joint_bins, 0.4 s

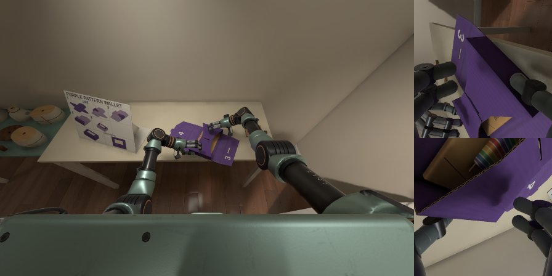R joints 45 -4 26 45 -61 -131, 661 -44 60, 23 66 -72, -48 72 51, 68, tips 0 -43 145, 12 42 144, -12 42 144. L joints 12 0 75 52 -88 -92, 488 56 70, 1 -79 -62, -1 62 -79, 58, tips 0 39 138, 12 -36 137, -12 -36 137. Torso joints 797. Base. Head 0 57. Camera 125 0 765, 54 0 -84, 0 -100 0

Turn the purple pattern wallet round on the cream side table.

104 127 199 106 85 173 128 128 123 127 128 125 120 128 125 120 128 130 153 124 112 148 104 128 124 129 128 133 125 128 133 125 128 128 128 128 128 128
